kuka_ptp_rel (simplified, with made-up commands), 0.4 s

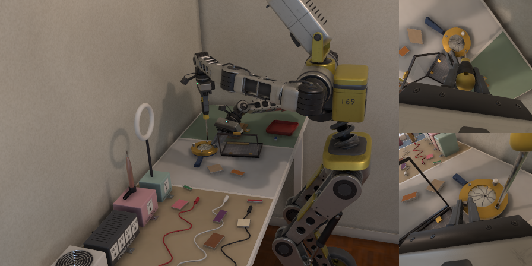R joints 23 32 -40 97 -105 43 -43, 476 -42 39, 37 79 -50, 91 -42 1, 13. L joints 96 -14 -96 38 -81 90 81, 526 -83 192, 0 0 -100, 48 -88 0, 33. Torso joints 366. Base. Camera -141 1696 949, 33 -84 -42, -94 -33 -8

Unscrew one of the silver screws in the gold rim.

R: GRIP(0.0)
L: PTP_REL {A1 -0.39, A2 0.55, A3 1.19, A4 0.81, A5 -1.26, A6 0.41, A7 -47.57}
L: GRIP(0.0)
